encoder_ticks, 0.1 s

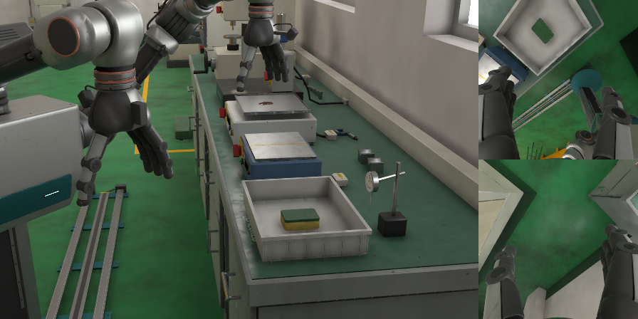R joints 128 1 -139 23 -34 110 105, 659 -122 363, 0 0 -100, 0 100 0, 126, tips 0 -75 145, 23 74 147, 0 74 147, -23 74 147. L joints -19 140 42 81 135 -106 115, 507 437 404, 0 0 -100, 0 -100 0, 126, tips 0 76 145, 23 -74 147, 0 -74 147, -23 -74 147. Torso joints 532. Base. Camera 1303 -637 696, -59 73 -35, 78 63 0
3503,2058,469,2308,1660,3296,3241,126,0,-75,145,23,74,147,0,74,147,-23,74,147,1831,3636,2527,2966,3588,837,3351,126,0,76,145,23,-74,147,0,-74,147,-23,-74,147,532,0,0,2048

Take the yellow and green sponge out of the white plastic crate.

3503,2058,469,2307,1660,3296,3241,126,0,-75,145,23,74,147,0,74,147,-23,74,147,1831,3635,2527,2966,3588,837,3351,126,0,76,145,23,-74,147,0,-74,147,-23,-74,147,532,0,0,2048
